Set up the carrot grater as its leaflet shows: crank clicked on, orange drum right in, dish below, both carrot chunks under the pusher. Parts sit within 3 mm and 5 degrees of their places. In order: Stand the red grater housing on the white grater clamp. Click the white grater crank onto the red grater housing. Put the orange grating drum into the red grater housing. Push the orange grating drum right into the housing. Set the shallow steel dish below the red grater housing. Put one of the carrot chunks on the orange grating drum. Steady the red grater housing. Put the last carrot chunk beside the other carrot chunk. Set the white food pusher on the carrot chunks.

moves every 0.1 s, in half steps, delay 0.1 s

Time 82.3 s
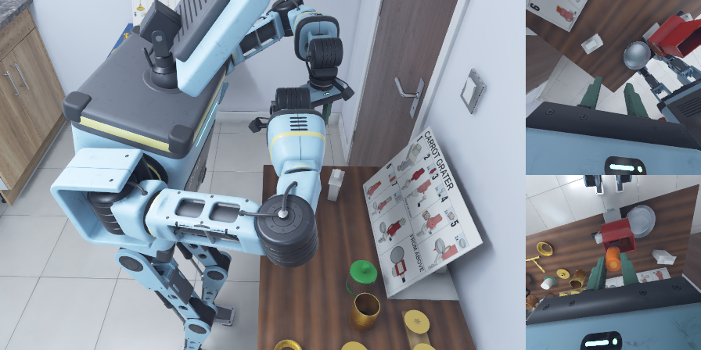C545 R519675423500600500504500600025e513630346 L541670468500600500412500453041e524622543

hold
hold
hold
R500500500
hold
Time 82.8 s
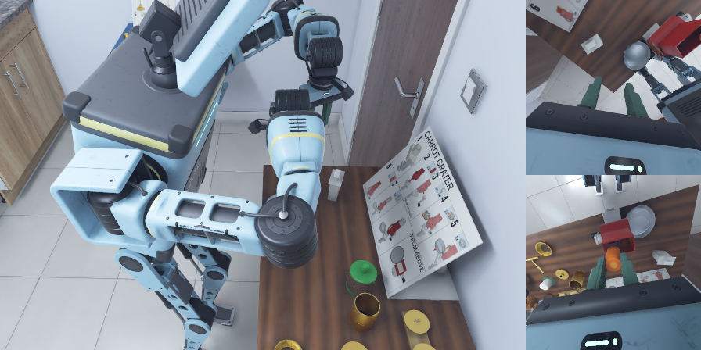C545 R519676423500600500504500600025e514631346 L541670468500600500412500453041e524622543

hold
R499514503494500502500
R499526503493500505500
R498532501495500504500
R499532498
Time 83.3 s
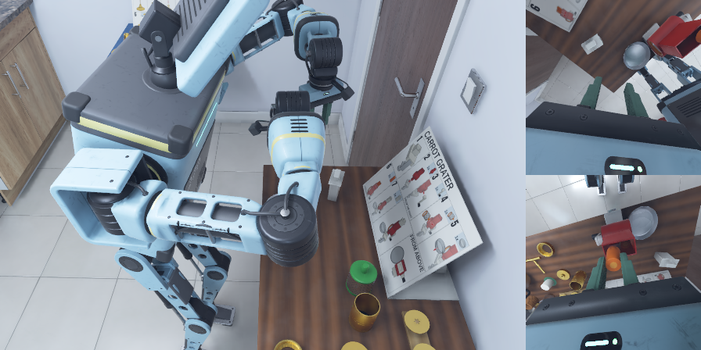C545 R518679424498600497504503600025e514633348 L541670468500600500412500453041e524622543

R499534496
R501532497500500500517
R501520497
hold
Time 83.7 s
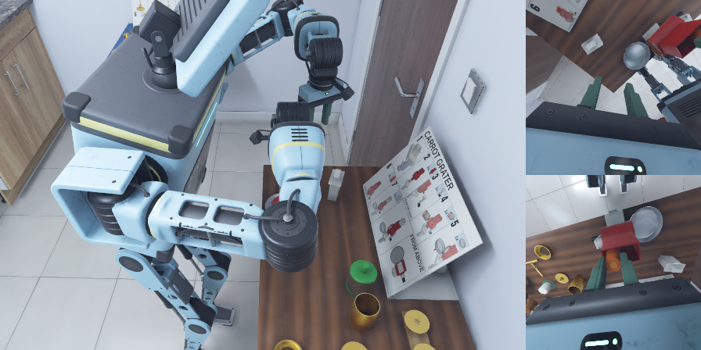C545 R518686423498600497504503600036e515637348 L541670468500600500412500453041e524622543

R500500500
R498496501
R500482500
R500468500
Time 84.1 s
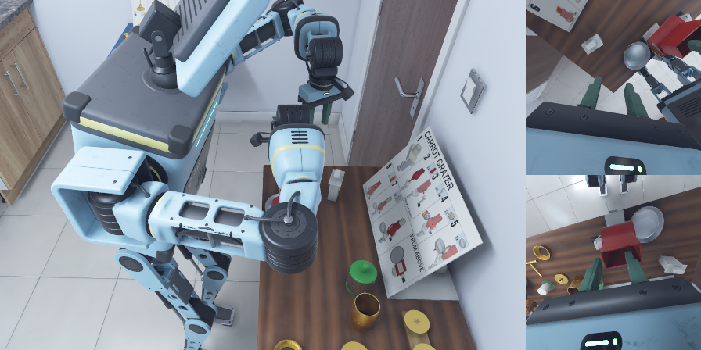C545 R518686423498600497504503600042e515637348 L541670468500600500412500453041e524622543

R500466500
R500472500
R500484500
hold
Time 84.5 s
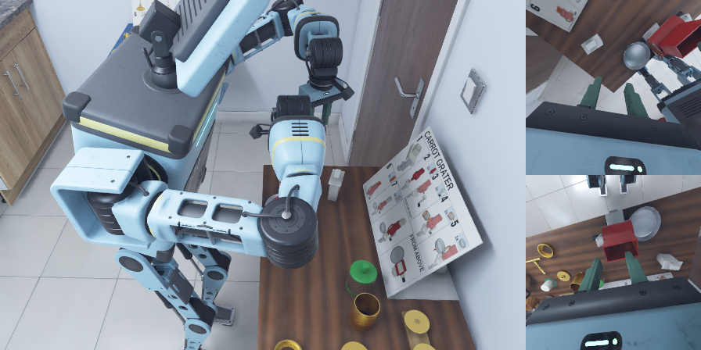C545 R518679423498600497504503600042e514633348 L541670468500600500412500453041e524622543

hold
hold
hold
R503494471 L512510502500512500500
R506488439 L523522504501524497500
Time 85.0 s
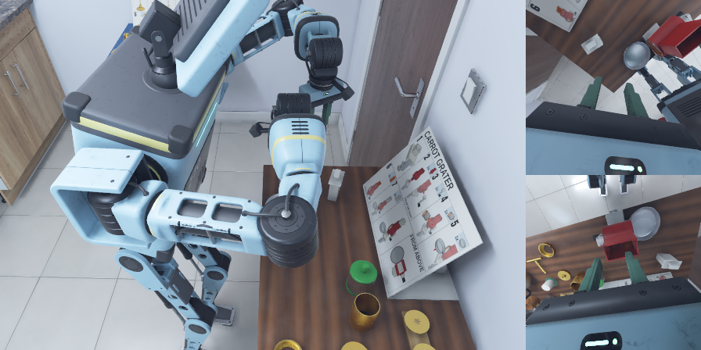C545 R518679421498600496504504600042e514633346 L542670468500600500410500456041e524623543

R508486417 L529530503502532499500e504512499
R509484408 L531532503500536500500
R507484405 L532534504499536498500
R507486405 L531536507499536498500
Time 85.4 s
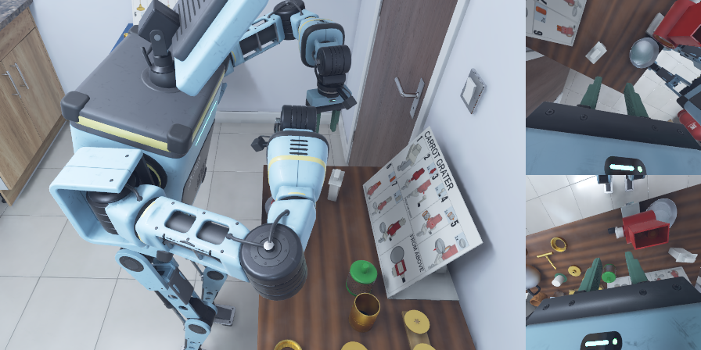C545 R520675401498600497504503600042e505633328 L548677469500600500402500480041e525627543

R508482406 L533534506502536499500
R507482405e440478429 L533534506502536499500
R510484406e435470433 L532534504500538500500
R508484411e439484445 L532532504499538498500
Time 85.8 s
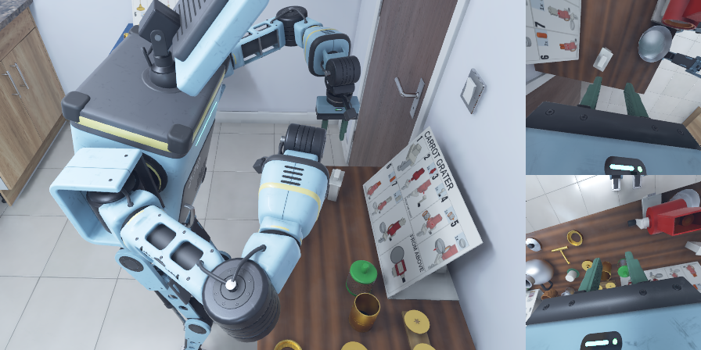C545 R522672381498600497504503600042e492630313 L555685470500600500400500508041e526631542

R506488429 L533538506499536498500
R505492448 L530544505500534500500
R504496473 L523550504500524500500
L512548504501512497500
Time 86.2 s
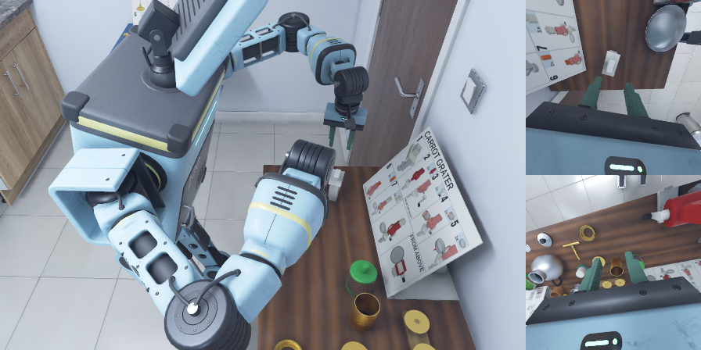C545 R523670369498600497504503600042e484630306 L561694471500600500405500532041e528636541

L505530502
L500510500500502500500
hold
hold
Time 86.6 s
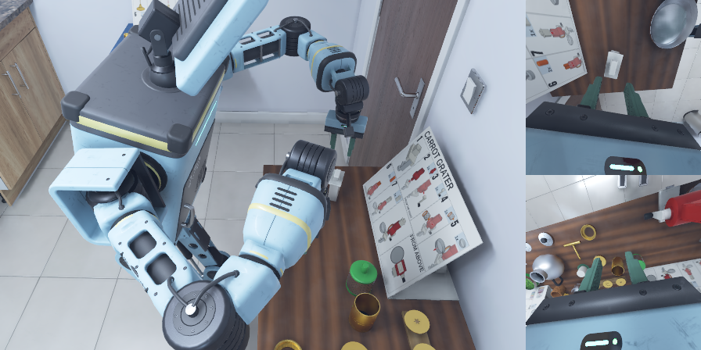C545 R523670369498600497504503600042e484630306 L562698471500600500406500534041e528637541

hold
hold
L500526500
L502554499e503516497
L502568499
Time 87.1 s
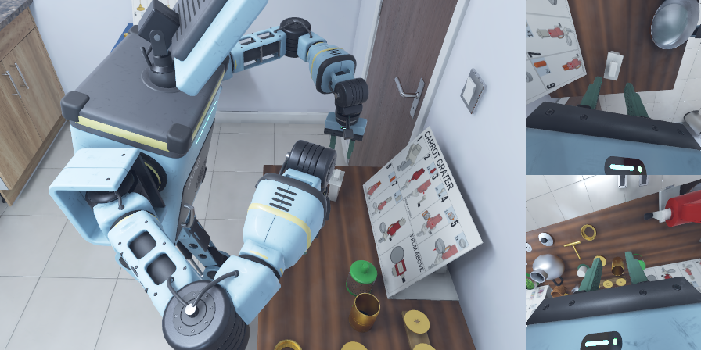C545 R523670369498600497504503600042e484630306 L562704471500600500406500534041e528639540

L502566499
L500564500
L500556500
L500546500
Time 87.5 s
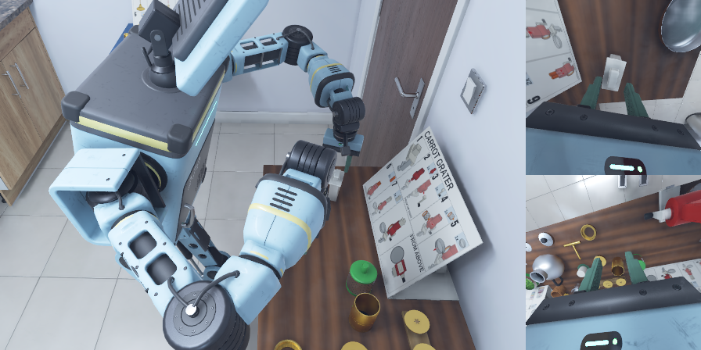C545 R523670369498600497504503600042e484630306 L562717471500600500406500534041e529645539

L500540500
L500524500
hold
hold
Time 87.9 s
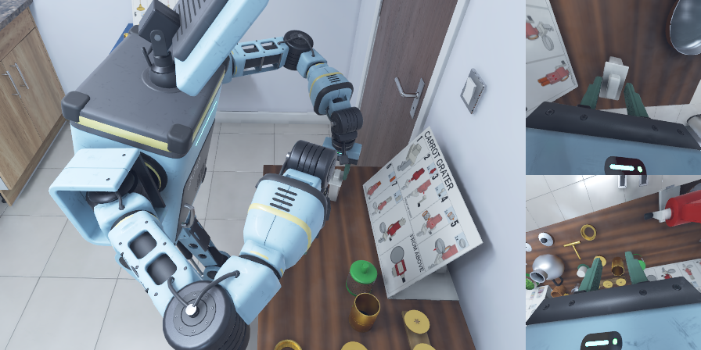C545 R523670369498600497504503600042e484630306 L562723471500600500406500534041e529648538

L500500500500498500460
L500500500
hold
hold
hold
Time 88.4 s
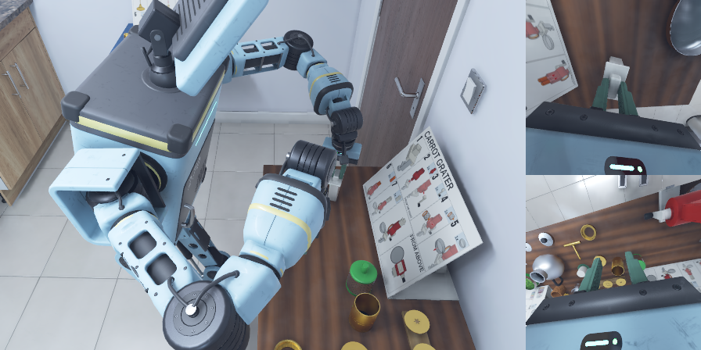C545 R523670369498600497504503600042e484630306 L562723471500600500406500533017e529648538

hold
L500494500
L499462498500502500500
L493428494499506498500
L482408481497514497500e497454508
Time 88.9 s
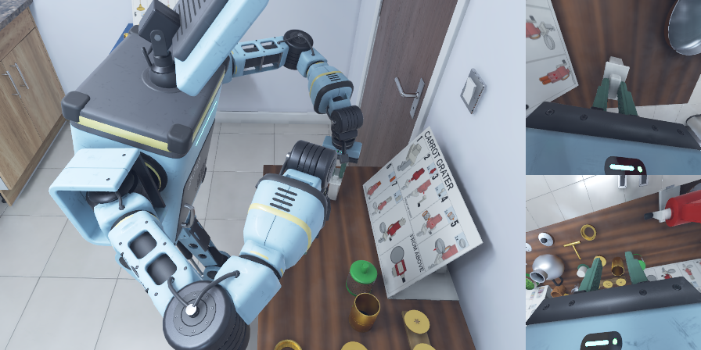C545 R523670369498600497504503600042e484630306 L562720471500600500406500534017e529647539

L468404470496524495500
L461404462495532493500
R500500500 L457408457494536491500
L454408456494538491500
